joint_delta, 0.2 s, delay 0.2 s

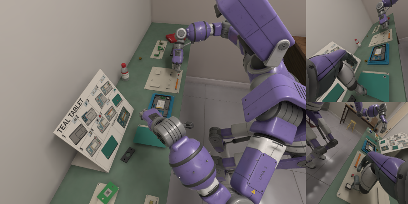R joints 100 78 -70 97 121 -75 -79, 447 -325 33, -1 2 -100, 1 100 2, 7, tips 18 31 106, 18 62 108, 6 43 74, -10 40 66. L joints 60 54 -6 123 82 -74 -12, 493 199 123, 15 -19 -97, -62 74 -25, 83, tips 15 3 124, 21 -96 126, 4 -96 125, -12 -96 122. Torso joints 253. Base. Camera 385 618 714, 17 -67 -72, -97 -22 -2

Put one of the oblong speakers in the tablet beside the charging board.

R479514507448530477422499t500500500i499500500m500500500r500500499 L501500499500500500501501t499501500m500500500r500500500
